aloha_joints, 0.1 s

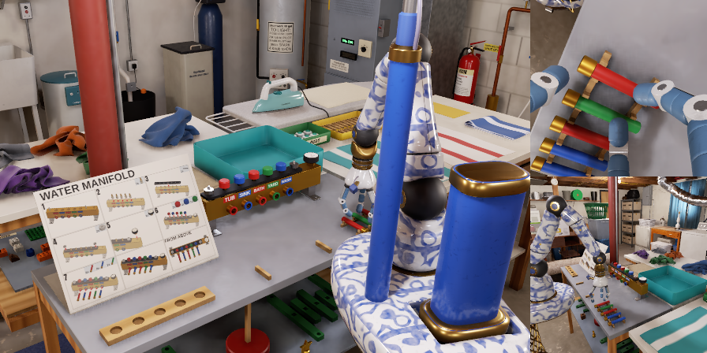R joints 3 20 3 132 -2 29 -22, 392 4 65, 0 1 -100, 91 40 0, 50, tips 0 -54 147, 20 11 146, -20 11 146. Torso joints 579. Base. Camera -983 645 856, 88 -23 -41, -24 -97 2
[0.047, 0.345, 0.059, 2.303, -0.026, 0.499, -0.384, 0.35, 0.000, -0.054, 0.147, 0.020, 0.011, 0.146, -0.020, 0.011, 0.146, 0.579, 0.000, 0.000, 0.000]

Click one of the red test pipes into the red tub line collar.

[0.029, 0.389, 0.044, 2.322, -0.042, 0.433, -0.357, 0.35, 0.000, -0.054, 0.147, 0.020, 0.011, 0.146, -0.019, 0.011, 0.146, 0.579, 0.000, 0.000, 0.000]
